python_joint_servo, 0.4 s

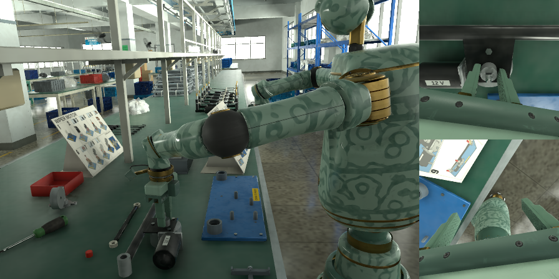R joints 96 73 -97 122 116 -99 110, 394 -330 143, -1 1 -100, -50 -86 -1, 110. L joints 89 42 -99 80 112 -88 67, 549 277 65, 0 0 -100, 4 -100 0, 31. Torso joints 318. Base. Camera 134 1014 500, 34 -91 -25, -94 -34 -4
right.servo_j([1.680, 1.273, -1.700, 2.133, 2.025, -1.729, 1.921])
right.gripper.move(0.110)
left.servo_j([1.556, 0.730, -1.735, 1.395, 1.956, -1.541, 1.174])
left.gripper.move(0.031)
torso.move(0.318)
base.move(0.000, 0.000, 0.000)

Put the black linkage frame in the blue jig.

left.servo_j([1.550, 0.727, -1.735, 1.393, 1.950, -1.534, 1.172])
left.gripper.move(0.000)
